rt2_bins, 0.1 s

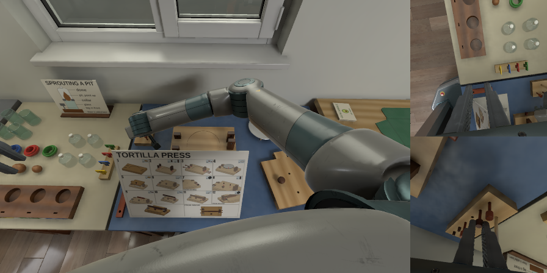R 644 135 71, 55 14 -82, -25 97 0, 13. L 404 390 348, 0 0 -100, 96 -26 0, 23. Base. Head -14 57. Camera 123 -14 738, 52 -13 -84, -25 -97 0

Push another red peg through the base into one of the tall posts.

0 128 127 135 128 128 128 255 128 128 128 128 128 128 210 128 128 128 128 128
